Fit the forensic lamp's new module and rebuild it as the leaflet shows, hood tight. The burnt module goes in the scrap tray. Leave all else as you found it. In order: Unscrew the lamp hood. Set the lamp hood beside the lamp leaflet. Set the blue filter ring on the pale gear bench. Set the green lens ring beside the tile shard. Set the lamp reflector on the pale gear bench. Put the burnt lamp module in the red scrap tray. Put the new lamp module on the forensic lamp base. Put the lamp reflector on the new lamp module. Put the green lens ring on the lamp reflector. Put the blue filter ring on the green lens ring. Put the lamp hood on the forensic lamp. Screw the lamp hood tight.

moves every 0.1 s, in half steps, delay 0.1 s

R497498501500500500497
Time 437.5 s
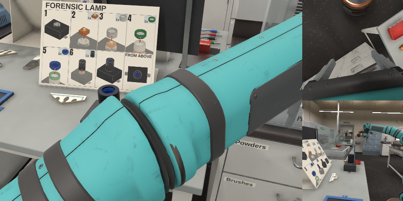C534 R574578344500600500422500562110

R487490505500506500500
R473482515500518500496
R446476533500532500500
R421476550500546500494
R402482564500556500500
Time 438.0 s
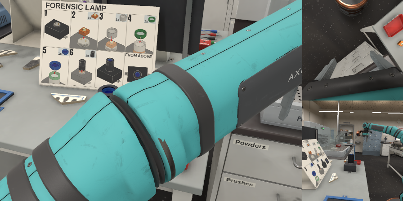C534 R568575348500600500431500572096

R396488569501560498495
R392492571501562498500
R392494571500562500494
R392498571500562500500
R392500571502562501495
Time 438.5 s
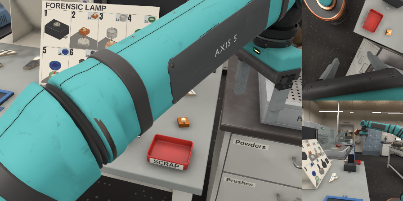C534 R545573364501600500472501596086

R391500570502562501500
R391502570502562501500
R392504571502562501500
R393504570502562501500
R393506570502562501500
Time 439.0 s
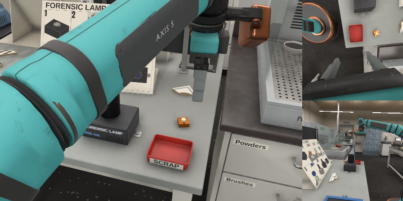C534 R520574381501600500521500598081

R393506570500562500500
R392510571500562500500
R393510570502562501500
R393514570501562503500
R395516571501562503500
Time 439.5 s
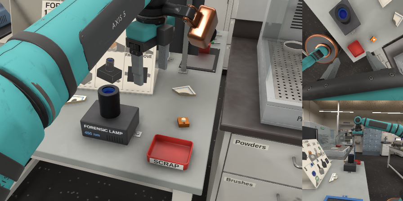C534 R496576397501600500565499576081

R397520572501564503500
R398524570502562501500
R405530561502558501500
R420536552502550501500
R446540536502538501500
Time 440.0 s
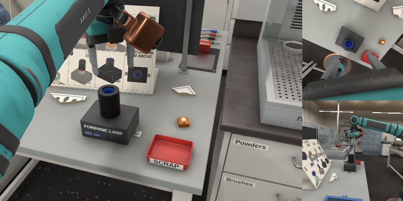C534 R473582413501600500593499537081

R473538518501522503500
R492528504
hold
R499502497500500500500
hold
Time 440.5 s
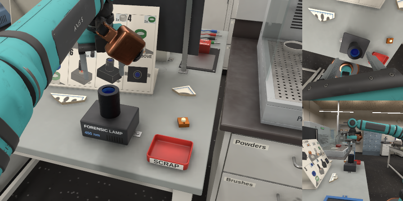C534 R468589416500600500597500524081

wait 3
R501496496
R502496494
R502494494
hold
hold
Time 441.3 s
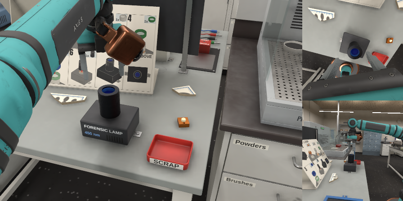C534 R468589416500600500597500524081

hold
R506518495
R513540492500502500496
R513560492
R510564492500502500491
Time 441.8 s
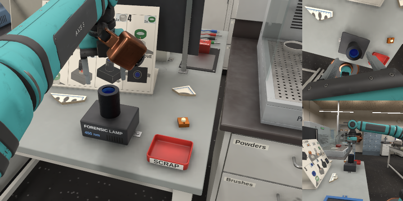C534 R470593416500600500597500523081

R505564496
R502560497
R502548497
R501534496
R501516496
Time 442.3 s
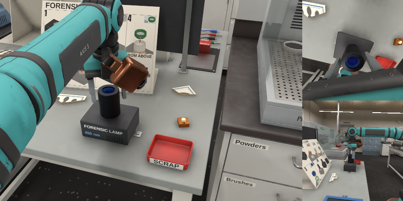C534 R471607415500600500597500523072

hold
R501498498
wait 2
R499498497500500500460
R499498497502500501460
R499498497502500501460
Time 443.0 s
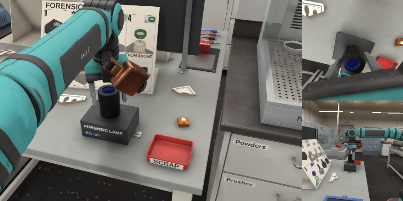C534 R471609415500600500597500523060

R499496497500500500490
R499496497500476500490
R499496497500432500490
R499496497500392500500
R499496497500370500500
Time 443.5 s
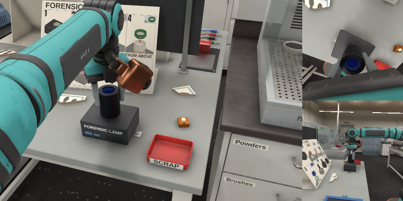C534 R471609415500600500584500554057

R499496497502366501500
R499496497502366501500
R499498497500368500500
R499498494499368502500
R499498494499368502500
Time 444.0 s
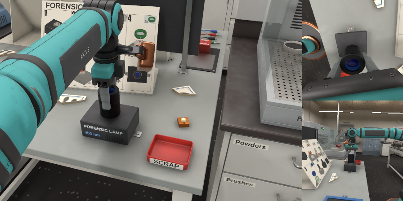C534 R471609416501600500505500600057

R499498494499368502500
R499498494499368502500
R499498494499368502500
R500498493499368502500
R500498493498368499500
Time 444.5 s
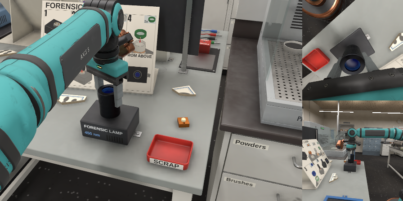C534 R471609416500600501416500554057

R500498493498368499500
R500498493498368499500
R500498493498368499500
R501498491498368499500
R503498492498368499500
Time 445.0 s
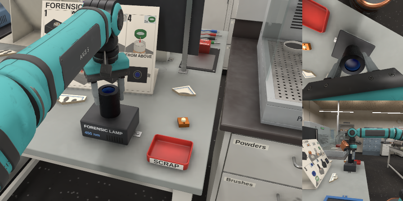C534 R470609416500600501411500454057

R503498492498368499500
R502498494498368499500
R502498494498368499500
R502498494498368499500
R502498494500368500500
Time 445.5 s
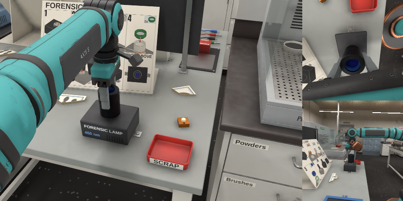C534 R470608416500600500495500400057

R502498494500368500500
R502498494500368500500
R502498494500394500500
R502500494500438500500
hold
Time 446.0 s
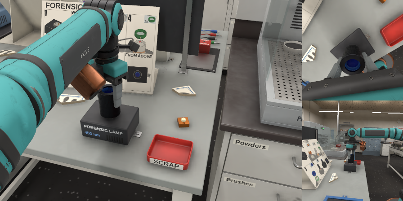C534 R470608415500600500579500439057

hold
hold
R502500494500500500511
hold
hold
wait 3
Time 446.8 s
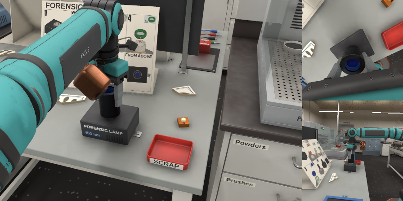C534 R470608415500600500582500443057

R501498498501508498500
R500496500501546498500
R498496499500590500500
R499496497500620500500
R501498496500630500500
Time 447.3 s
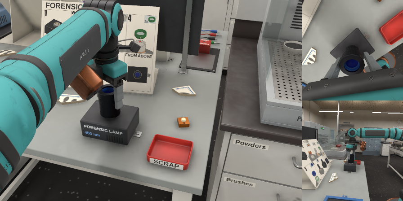C534 R471609415500600500565500424068

R502498497500630500500
R501498496502630501500
R501498498502630501500
R499496497503630499500
R499496497501630498500
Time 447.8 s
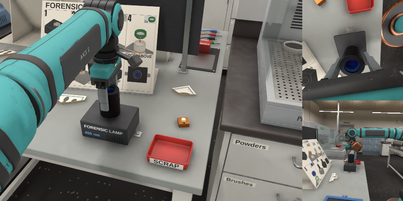C534 R471609415500600500469500405068

R499496497500630500500
R499498497502630501500
R501498498503630499500
R501498496501630498500
R501496496501630498500
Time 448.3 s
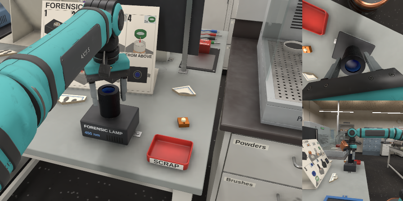C534 R471609415500600500402500478068

R499498497500630500500
R499498497501628498500
R499498497501628498500
R499496497501630498500
R499496497500630500500
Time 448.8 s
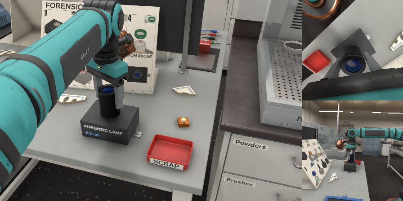C534 R471609415500600500431500572068

R501496498500630500500
R501498498500630500500
R501498498501622498500
R501498496501584498500
R499498497500540500500
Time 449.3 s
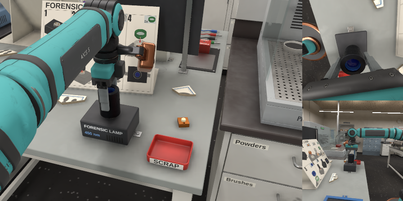C534 R471609415500600500526500597068

hold
R501498498500500500460
R501496496500498500460
R501496496500500500460
R501496496500500500490
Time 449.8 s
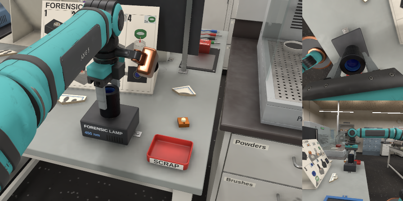C534 R471609415500600500543500590058

R501496496500492500490
R501496496500454500490
R501496496500410500500
R501496496500380500500
R499496494500370500500
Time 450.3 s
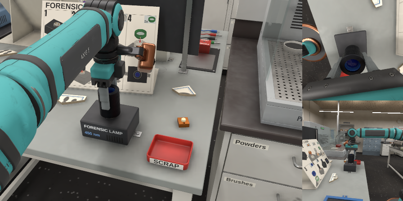C534 R471609416500600500510500600058

R499496494500368500500
R499496494500368500500
R500496493500368500500
R500496493500368500500
R500496493500368500500
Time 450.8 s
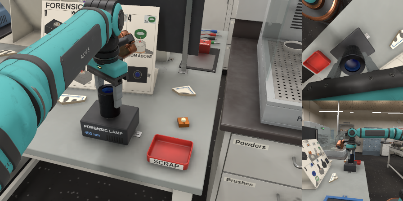C534 R471609416500600500420500560058

R500496493500368500500
R500496493500370500500
R500496493500370500500
R502496494500368500500
R502498494500368500500
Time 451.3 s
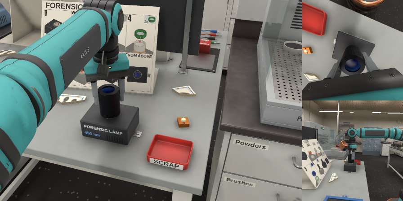C534 R470609416500600500407500462058

R502498494500368500500
R502498494500368500500
R502498494500368500500
R502498494500370500500
R502498494500370500500
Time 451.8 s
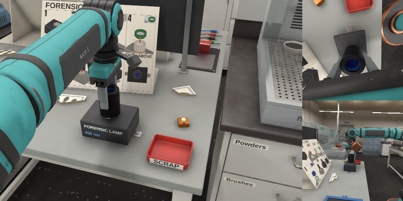C534 R470609416500600500486500401058

R503498495500368500500
R503498495500368500500
R503498495500376500500
R503498495500414500500
hold
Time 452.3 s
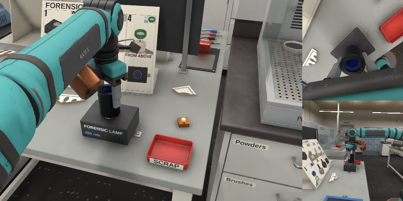C534 R470609415500600500575500434058

hold
R502498497500498500500
hold
R502498497500498500510
hold
R501498496500500500500
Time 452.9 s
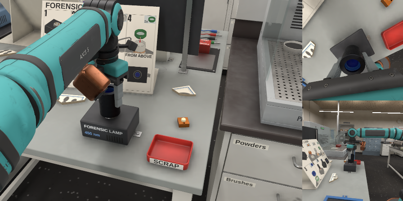C534 R470609415500600500582500442067

hold
R499498497500508500500
R501498498500546500500
R501498498500588500500
R501496496500620500500
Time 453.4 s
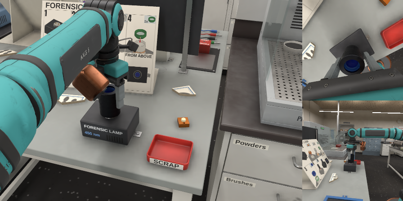C534 R471609415500600500576500436068

R501496496500628500500
R499496497500630500500
R499498497500630500500
R499498497503630499500
R501498496503630499500
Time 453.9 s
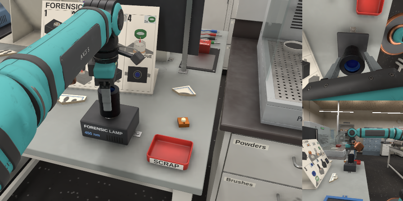C534 R470609415500600499489499401068

R501496496503630499500
R501496498500630500500
R501498498500630500500
R501498498500630500500
R499498497503630499500
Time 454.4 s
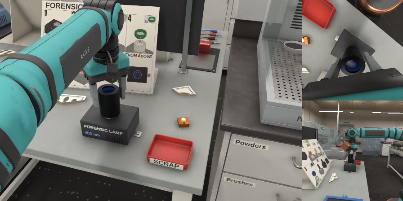C534 R471609415500600499409500459068

R499496497503630499500
R499496497501628498500
R501496496500628500500
R499498497500630500500
R499498497501630498500
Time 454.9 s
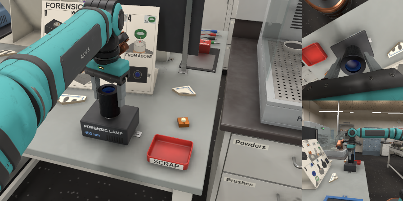C534 R471609415500600500424500565068

R499498497501630498500
R499498497501630498500
R501496496500630500500
R501496498500622500500
R501496498500584500500
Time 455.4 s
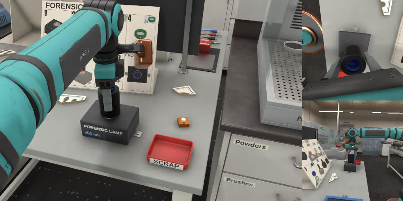C534 R470609415500600501507499600068

hold
R499498497
R499498497500500500460
R499498497500500500460
R501498496500500500460
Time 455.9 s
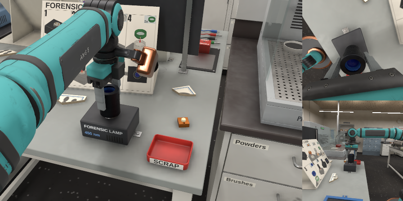C534 R471609415500600500543500590067

R501498496500500500490
R501498496500492500490
R501498496500454500490
R501498496500410500500
R501498496500380500500
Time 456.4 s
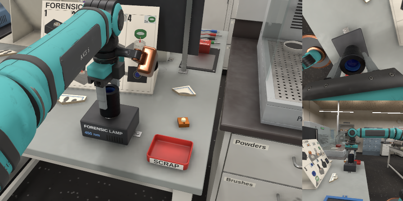C534 R471609415500600500535500594057

R499498494500370500500
R499498494500368500500
R499498494500368500500
R500498493500368500500
R500498493500368500500
